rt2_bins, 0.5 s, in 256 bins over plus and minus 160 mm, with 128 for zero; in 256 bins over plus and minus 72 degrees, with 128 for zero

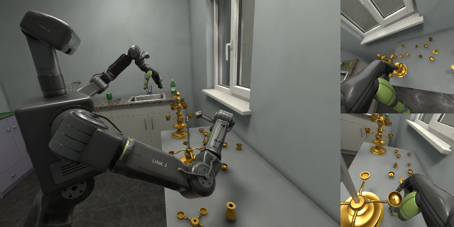R 590 -111 169, -17 30 -94, 85 53 1, 23, tips 15 19 124, 15 70 125, 7 44 63, -10 42 56, -22 42 51. L 528 256 449, -9 -3 -100, -100 -3 10, 96, tips 15 12 123, 21 -106 124, 4 -106 125, -13 -107 122, -28 -104 102. Base. Camera 5 -625 572, 56 78 -28, 80 -60 -8

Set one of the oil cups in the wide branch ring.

0 128 128 128 128 128 128 182 127 115 130 127 141 130 128 128 128 128 127 128 128 128 128 128 128 128 128 128 128 0 128 128 128 128 128 128 128 128 128 128 128 128 128 128 128 128 128 128
